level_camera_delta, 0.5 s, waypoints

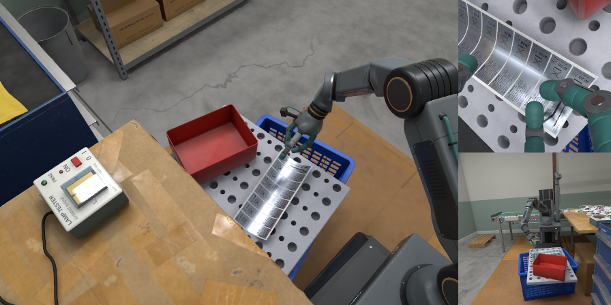R 200 934 573, -39 88 -26, 51 45 73, 45, tips 0 -64 147, 12 7 147, -12 7 146. Camera 1470, 0 86 51, 100 0 0

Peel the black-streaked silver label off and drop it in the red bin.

R515530486514432493499t500500500i500499500m500500500
